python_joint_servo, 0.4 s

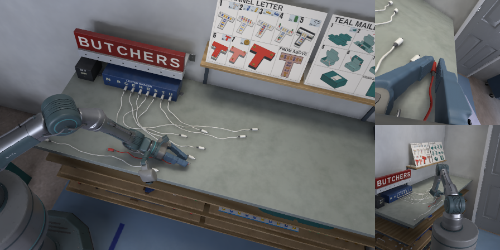R joints 55 62 87 56 -49 142, 345 -725 40, -12 -93 -35, -98 6 18, 10. Torso joints 167. Base. Camera -294 -729 1255, 57 1 -82, 12 -99 7
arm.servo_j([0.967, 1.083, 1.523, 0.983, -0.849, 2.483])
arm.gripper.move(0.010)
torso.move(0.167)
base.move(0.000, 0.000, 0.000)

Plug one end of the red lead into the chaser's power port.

arm.servo_j([0.973, 0.811, 1.724, 0.904, -0.758, 2.452])
arm.gripper.move(0.000)
